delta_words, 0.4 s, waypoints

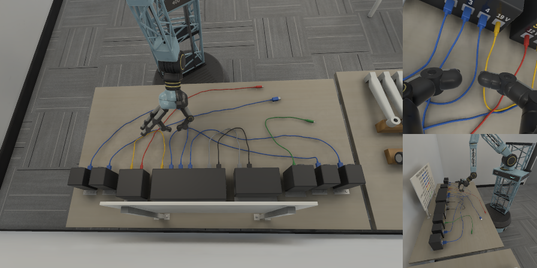R -177 874 377, -7 72 -69, -94 -27 -18, 20, tips 0 -22 158, 30 125 157, 0 21 160, -30 124 157. Base. Camera 976, -7 92 38, 100 7 0

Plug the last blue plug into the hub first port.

R right 123 down 3 away 49 tipaway 1 ccw 26 tipright 3 open 1t500500500i500500500m500500500r500500500 B500500500
